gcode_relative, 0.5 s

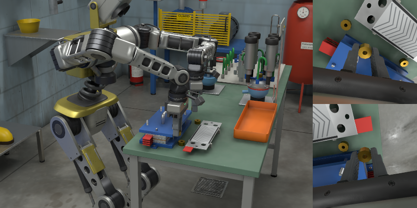R 463 -86 66, -1 0 -100, 32 -95 0, 24. L 404 119 79, 0 0 -100, 61 -79 0, 24. Base. Camera 1244 -1231 708, -57 74 -36, 80 61 0

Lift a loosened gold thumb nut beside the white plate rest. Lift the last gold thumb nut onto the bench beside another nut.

T1 G91 G1 X-0.1 Y-0.1 Z-60.5 A0.2 B-0.3 C-1.3 S0.0
T2 G91 G1 X-0.1 Y-0.3 Z-62.7 A-0.1 B-0.1 C-17.7 S0.0
